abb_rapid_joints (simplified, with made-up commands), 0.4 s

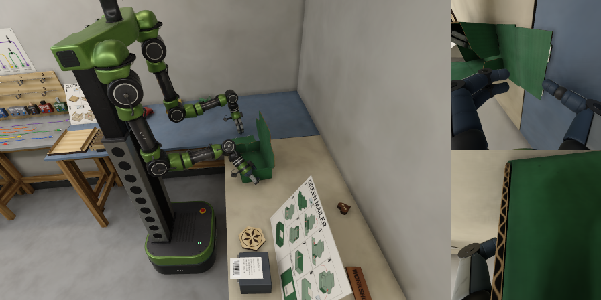R joints -21 -3 93 -50 -70 -56, 562 -137 14, 59 11 -80, -18 98 0, 6, tips 0 -13 128, 12 11 129, -12 9 130. L joints 17 -1 100 6 -91 -97, 485 233 41, 22 -68 -70, -3 72 -70, 48, tips 0 33 129, 12 -32 131, -12 -32 131. Torso joints 717. Base. Camera 499 -1074 992, -7 77 -63, 100 2 -10
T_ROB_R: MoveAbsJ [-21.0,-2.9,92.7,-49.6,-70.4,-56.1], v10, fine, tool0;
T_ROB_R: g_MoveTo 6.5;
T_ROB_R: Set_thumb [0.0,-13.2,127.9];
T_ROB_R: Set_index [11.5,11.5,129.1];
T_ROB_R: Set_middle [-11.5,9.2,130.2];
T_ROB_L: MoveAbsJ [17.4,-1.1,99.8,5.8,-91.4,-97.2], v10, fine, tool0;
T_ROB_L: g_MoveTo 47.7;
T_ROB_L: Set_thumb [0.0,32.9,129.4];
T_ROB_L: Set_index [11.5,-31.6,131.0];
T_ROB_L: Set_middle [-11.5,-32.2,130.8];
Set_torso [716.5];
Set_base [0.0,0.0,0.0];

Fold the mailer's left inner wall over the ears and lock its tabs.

T_ROB_R: MoveAbsJ [-21.2,-3.0,92.0,-50.5,-69.6,-54.5], v10, fine, tool0;
T_ROB_R: g_MoveTo 0.2;
T_ROB_R: Set_thumb [0.0,-11.1,126.9];
T_ROB_R: Set_index [11.5,11.2,129.2];
T_ROB_R: Set_middle [-11.5,4.4,127.5];
T_ROB_L: MoveAbsJ [15.4,-1.1,96.3,5.5,-87.6,-95.5], v60, fine, tool0;
T_ROB_L: g_MoveTo 47.9;
T_ROB_L: Set_thumb [0.0,33.1,129.4];
T_ROB_L: Set_index [11.5,-31.6,130.9];
T_ROB_L: Set_middle [-11.5,-32.3,130.7];
